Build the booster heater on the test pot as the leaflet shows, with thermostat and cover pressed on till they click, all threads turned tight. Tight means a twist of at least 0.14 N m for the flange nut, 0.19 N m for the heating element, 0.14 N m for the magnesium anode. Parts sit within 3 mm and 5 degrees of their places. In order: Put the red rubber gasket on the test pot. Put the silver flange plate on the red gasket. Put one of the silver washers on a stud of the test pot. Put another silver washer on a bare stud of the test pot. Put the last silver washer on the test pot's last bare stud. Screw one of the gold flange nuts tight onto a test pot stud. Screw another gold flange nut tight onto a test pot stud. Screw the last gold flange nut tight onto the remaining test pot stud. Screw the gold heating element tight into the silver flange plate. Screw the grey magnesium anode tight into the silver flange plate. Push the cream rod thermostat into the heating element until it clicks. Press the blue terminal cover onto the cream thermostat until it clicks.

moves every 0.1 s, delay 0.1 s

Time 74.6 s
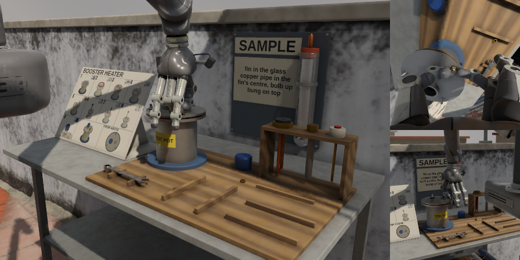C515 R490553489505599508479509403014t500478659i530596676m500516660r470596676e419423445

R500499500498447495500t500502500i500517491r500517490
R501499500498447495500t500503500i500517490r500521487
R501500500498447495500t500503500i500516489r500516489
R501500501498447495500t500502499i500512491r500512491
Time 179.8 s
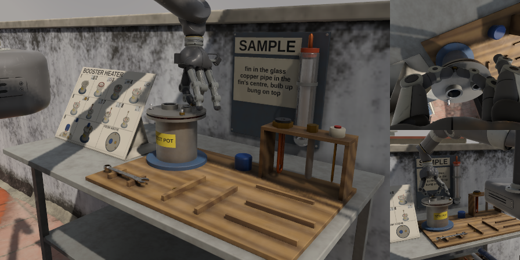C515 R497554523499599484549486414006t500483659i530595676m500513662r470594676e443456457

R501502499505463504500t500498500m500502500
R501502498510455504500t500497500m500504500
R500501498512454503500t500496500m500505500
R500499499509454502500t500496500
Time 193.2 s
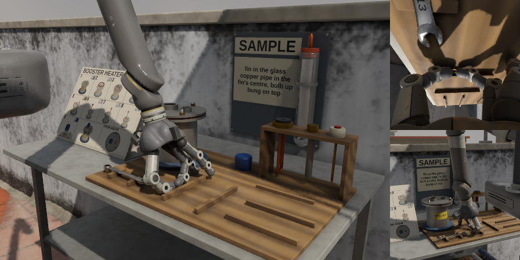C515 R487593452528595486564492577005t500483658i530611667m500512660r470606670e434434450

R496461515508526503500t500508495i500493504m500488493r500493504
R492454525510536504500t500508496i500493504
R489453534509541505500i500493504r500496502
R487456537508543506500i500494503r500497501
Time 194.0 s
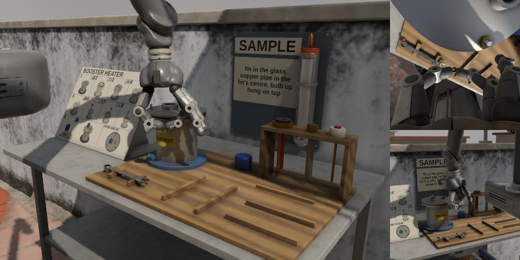C515 R478557477502600491597496474005t500483658i530596676m500512660r470595676e431414436

R487469541500543507500
R486473541498543508500
R487480539497542508500
R488487537495542508500
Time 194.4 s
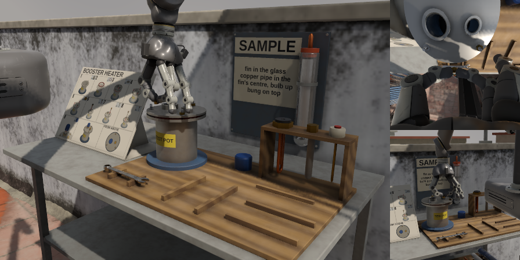C515 R471544496486599494560504420005t500483658i530595676m500512660r470595676e428418440

R490498532494541509500
R491509527494537508500
R495518517495527506500
R498521507497516504500
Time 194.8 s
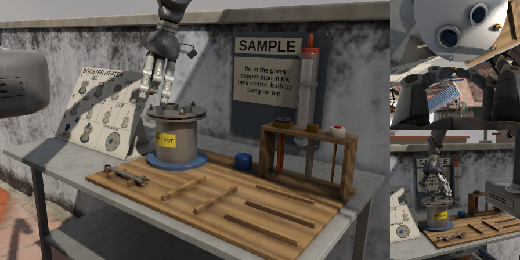C515 R466544509472596497506499400005t500483658i530595676m500512660r470595676e429429448

R500514500499507502500
R501504499
hold
hold
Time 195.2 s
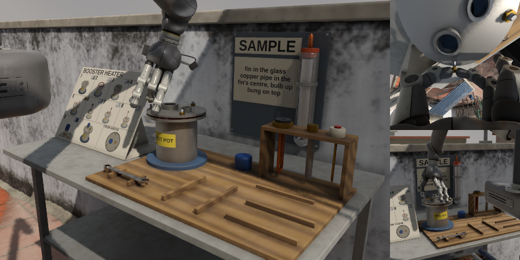C515 R466549510469595498495497400005t500483658i530595676m500512660r470595676e430431449

R500503500
R500505500
R500506500
R501506500
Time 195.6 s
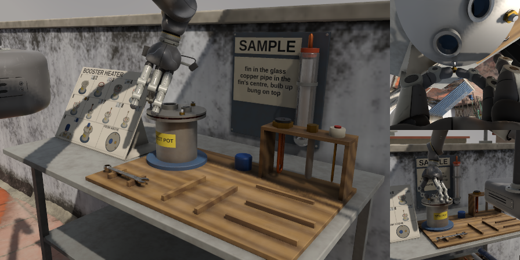C515 R466550510469595498496497400005t500483658i530595676m500512660r470595676e430432450

hold
hold
hold
hold
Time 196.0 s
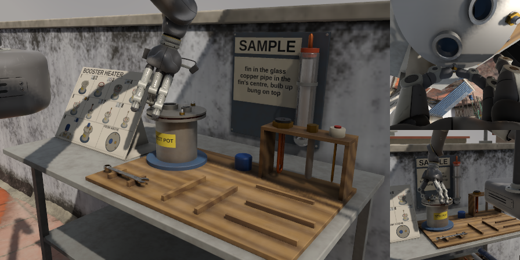C515 R466552510469595498496497400005t500483659i530595676m500512660r470595676e431433450

hold
hold
R500503500
R500506500
hold
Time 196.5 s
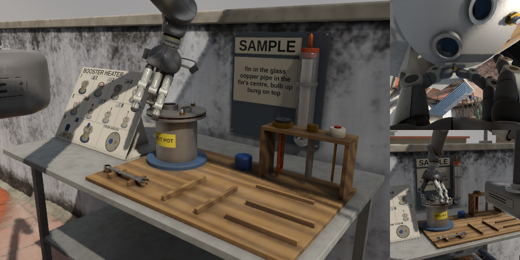C515 R466552510469595498496497400005t500483658i530595676m500512660r470595676e431433450

Rt500508495m500488494
hold
hold
R498502500498509490500t500513492i500504498m500480488r500504498
R496502499496518478500t500520486m500470478
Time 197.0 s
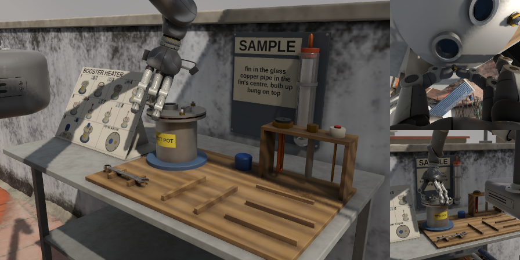C515 R466553510475597499490496401005t500484658i530595676m500512660r470595676e426432450

R495501499496521474500t500522484i500502499m500466474r500502499
R495502500498522474500i500499500r500499501
R496502500500520476500i500498501m500466474r500498501
R497501500501512485500i500498501r500497501
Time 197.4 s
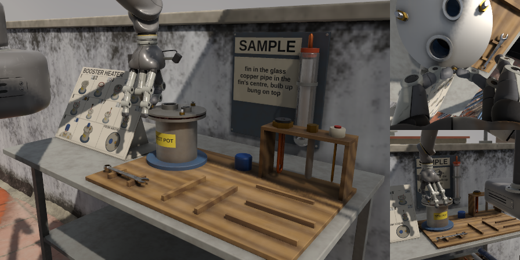C515 R466553509512599498459503409005t500484659i530596675m500512660r470597675e398434449

hold
R499501500500501499500
hold
hold
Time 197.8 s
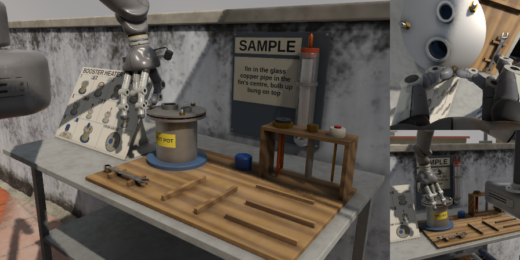C515 R466553509517598498455506411005t500483659i530595676m500512660r470595676e394435449

R499501501499499500500t500518487m500473482
R499501501498494500500t500507496m500490495
R499501501495477499500t500499500m500501500
R499502501491459498500t500498500m500502500
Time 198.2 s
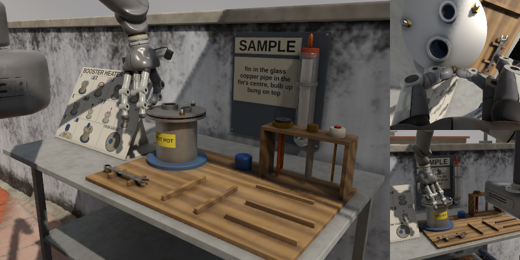C515 R466552510518598497470503405005t500483659i530595676m500512660r470595676e396434449

R499502500489452498500t500496500m500504500
R500501500488450498500t500495500m500504500
R501499500488450499500i500502499m500504500r500502499
R501499500488451500500t500499500i500508496m500502500r500509496
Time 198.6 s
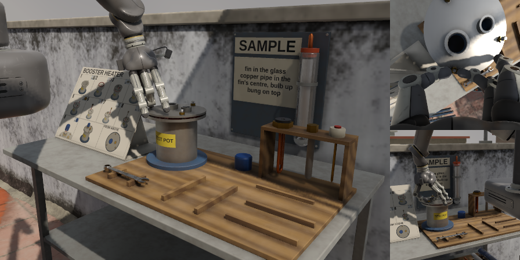C515 R465553510524597496544485411014t500479658i530596676m500516660r470595676e401430447

R501499500488452501500t500501500i500517491r500516492
R500500500487452501500t500502500i500519488r500517490
R500500501488451501500i500516489r500516489
R500500501488451502500i500513490r500514490
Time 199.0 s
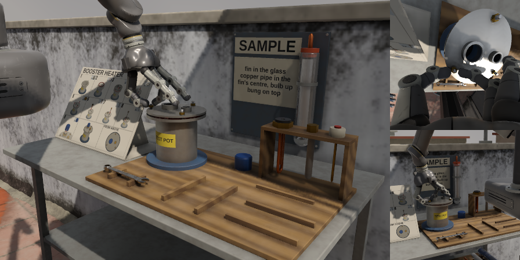C515 R466553510526596496592474469013t500480658i530615665m500517660r470614665e408425446

R501499500489452502500r500510492
R501500500489452502500i500505496r500505495
R500500500489451502500t500501500
R499500500490451502500i500501499r500503497
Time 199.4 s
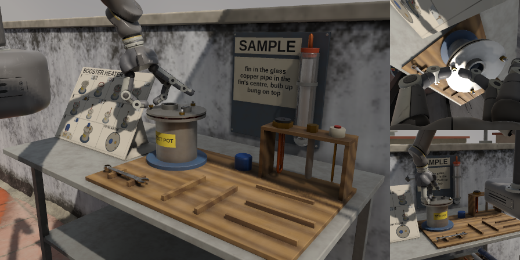C515 R466553510526597498587478545013t500480658i530624657m500517660r470619662e417421443

R499499500491452502500r500503497
R500500500492455502500r500503497
R500500500495472501500i500502498r500503497
Rr500503497
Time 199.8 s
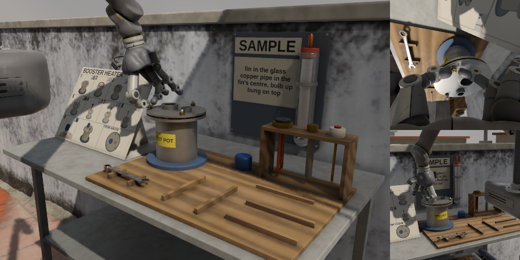C515 R466553511523597503544487589012t500481658i530622659m500517660r470617663e426418440

R500500500
Ri500503497
hold
Rr500506495
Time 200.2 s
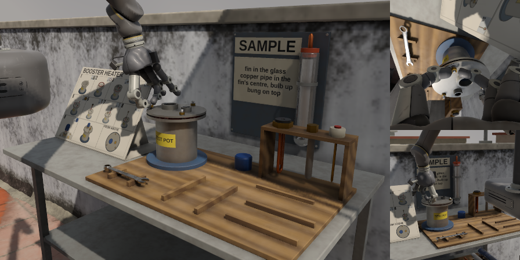C515 R466553511523597502544487589012t500481658i530622659m500517660r470616665e426418441

Ri500502498m500495500r500509492
R500500499
R501500499499501501500m500495500
R501500499500503501500m500494500
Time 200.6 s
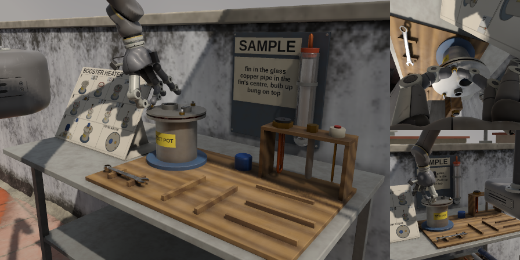C515 R466553510523597502544488589008t500481658i530621660m500513661r470619662e426418441

R500500500502514500500t500503499m500496498
R499500499506533498500t500504498i500501499m500496497r500503497
R500501499508545498500t500505498m500494496r500502498
R500500499509548498500i500500499m500492496
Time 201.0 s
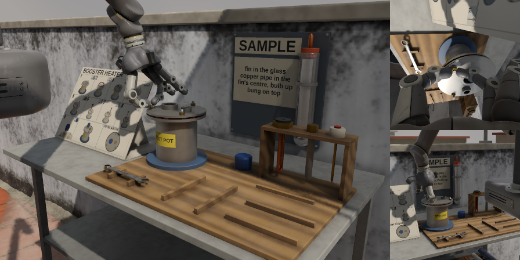C515 R466553510524597499578481560007t500482658i530620661m500513661r470618663e421420443

R500500500510549498500t500504498i500500499m500491495r500502498
R500500499511549497500t500505498i500501499m500490495r500502498
R500500499511548497500i500502498m500490494
R501500499511548498500t500506497m500489493r500503497
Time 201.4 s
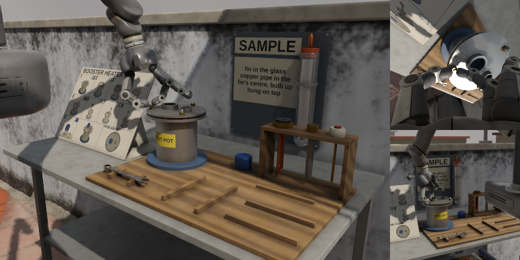C515 R466553510525597496596474487007t500483658i530616665m500513661r470615665e411424445

R501500499512548498500
R500501499512549498500i500504497m500487493r500504497
R500500499512549499500
R500500499512548499500t500508496i500503497m500487492r500504497
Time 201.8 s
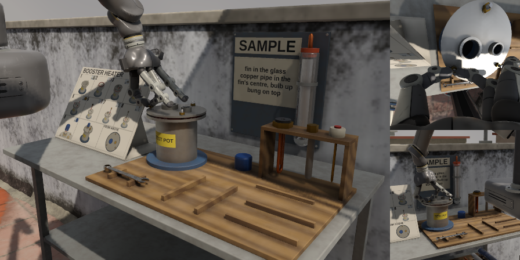C515 R466553509523597495559482421006t500482659i530617664m500512661r470617664e403428447

R500501500511548500500
R500501500511548500500t500510495m500486492r500499500
R500501500511549501500t500510494i500495503m500485491
R500501500511549502500t500511494i500494504r500499501
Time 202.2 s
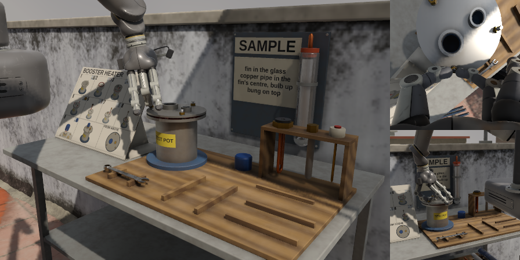C515 R465553509519598496488498401005t500482659i530616664m500511660r470616664e397433449

R501501500508537502500i500494504m500484491r500494504
R501501500504517500500
Rt500512493i500498502m500483490r500497502
Rt500512492i500498502m500482489r500497502
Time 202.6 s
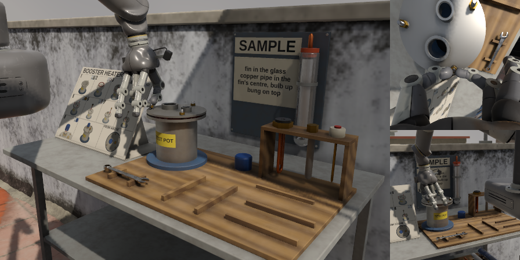C515 R465553510517599498455506411005t500483659i530611668m500511660r470611667e394436449

hold
Rt500507496i500499500m500490495r500499501
R501501500499498500500t500500501i500501499m500499500r500501499
R501501500496486500500t500498500m500501500
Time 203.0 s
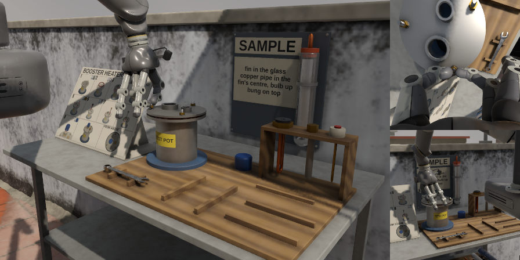C515 R465553510517599497456505411005t500483659i530609669m500511660r470610668e394436449

R501501500492466499500t500497500m500503500r500501499
R501501500490454498500t500496500m500504500
R500500500489451499500
R500500499488451499500t500499500
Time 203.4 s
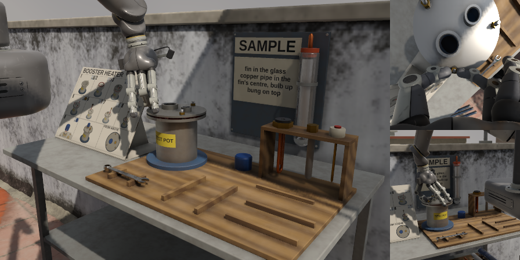C515 R466553509521598495516492402012t500479659i530610668m500515660r470611668e399432448

R501499500488451500500t500501499i500507495m500502500r500507495
R501500500488451501500i500511492r500510493
R500499501489451501500t500502499i500511492r500510492
R500500500489451501500i500507494r500507494
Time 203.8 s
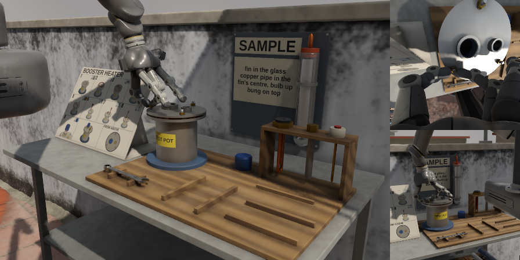C515 R466553510525597495579477443013t500480658i530620661m500516660r470620661e406427447

R500499500488451502500i500504497
R500500501488452502500r500503498
R501500501489452502500
R500500500489452502500
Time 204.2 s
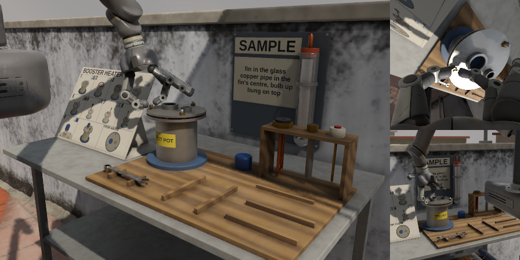C515 R466553510526597497595475517012t500481658i530624657m500517660r470625657e414423444

R500499500490451502500
R500500500490451503500i500500499
R500500500491452503500
R500500500493463502500i500501499
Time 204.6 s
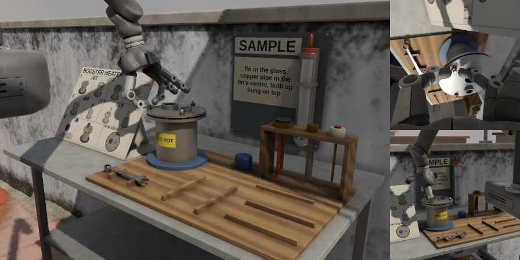C515 R466553510523597501557486581012t500481658i530623658m500517660r470624657e424419441

R500499500497483501500
R500500500500496500500
hold
hold
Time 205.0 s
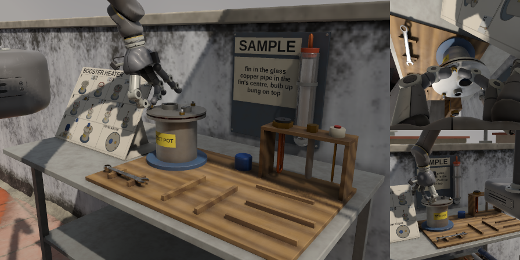C515 R466553510523597502543488589012t500481658i530625657m500517660r470624657e426418441

R500500499500501500500t500505500m500495500
R499500500500502500500
R499500500500503500500t500505500m500495500
R500500500501506500500t500499500m500499500
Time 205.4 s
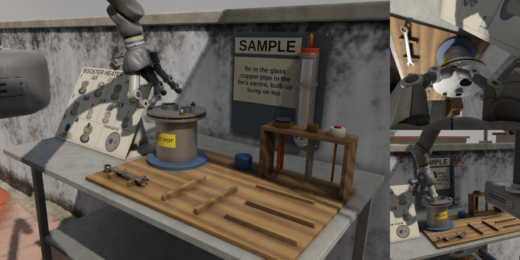C515 R466553510523597502545488588006t500484659i530625657m500513661r470624657e426418441

R501500500504523499500t500502498i500498502m500495497r500499501
R501500500507541498500t500503498i500496504m500494497r500498502
R500500500509548498500t500504498i500495505m500493497r500497502
R500500500510548498500t500505498i500496503m500493496r500497502
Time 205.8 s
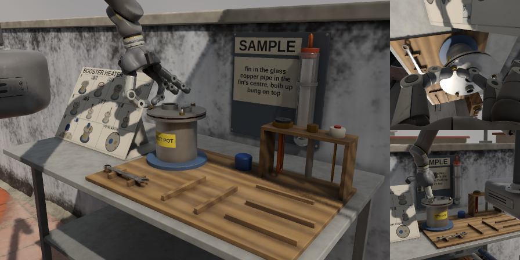C515 R466553510525597498583480552006t500483658i530622660m500513661r470622659e419421443

R500501499511549497500t500505497i500498501m500492495r500497502
R500500499511549497500i500498501m500491495r500495504
R500500499511548498500t500506497i500496503r500495504
R500500499512548498500m500490494
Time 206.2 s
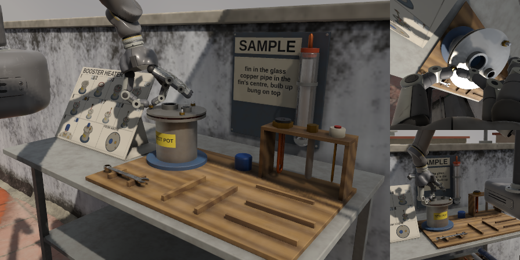C515 R466553510525597495594474477006t500484658i530618662m500513661r470617663e410425446

R500500499512548498500i500496503m500489494r500497502
R500500499512548499500t500507496m500488493
R500501499512549499500t500508496i500498502m500487493r500498502
R500501499511549499500
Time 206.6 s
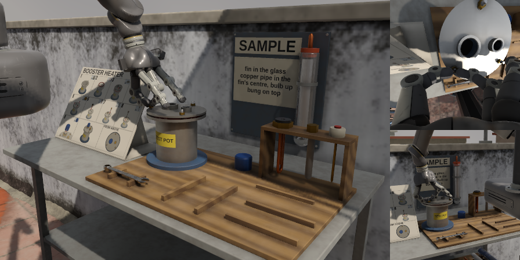C515 R465553510523597495551484416005t500484658i530614665m500512661r470614665e402429447

R500501499511549500500t500509495i500498501m500486492r500498502
R500501499512549501500
R500501499511548501500t500510494i500498501m500485491r500499500
R500501499510545502500
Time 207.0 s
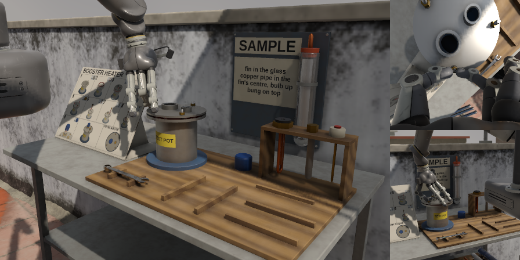C515 R465553510519598496478500402005t500483659i530612667m500512660r470612667e396434449

R500501499506528501500t500511493i500498501m500484491r500499500
Rt500512493i500498501r500498502
Rt500512492i500498501m500483490r500497502
hold
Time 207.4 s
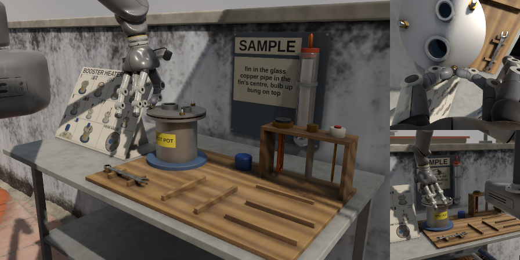C515 R465553510517599497454505411005t500483659i530610668m500512660r470611668e394436449

Rt500510494i500499501m500486493r500499501
Rt500503498i500501500m500495498r500502499
R500501499499494500500t500499500m500501500
R501501499495477499500t500498500m500502500
R501501499491459498500t500496500i500499500m500504500
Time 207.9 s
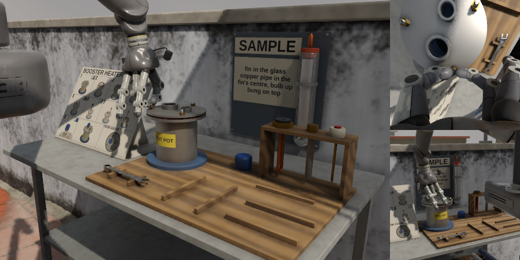C515 R465553510518598497469502405006t500482659i530610668m500512660r470611668e395435449

R500500500489451498500i500499500m500504500
R500500500488450499500
R501499500488451500500
R501500501488451500500t500501499i500508495m500501500r500507495
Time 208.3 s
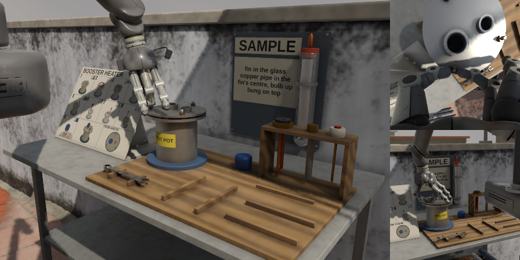C515 R466553509523597495543485411013t500479659i530609668m500516660r470611668e401430448

R500500501488451501500i500510493r500510492
R500499500488452501500t500502499i500511492r500510492
R501499500488452502500i500508494r500507494
R500500500488452502500t500501500i500505496
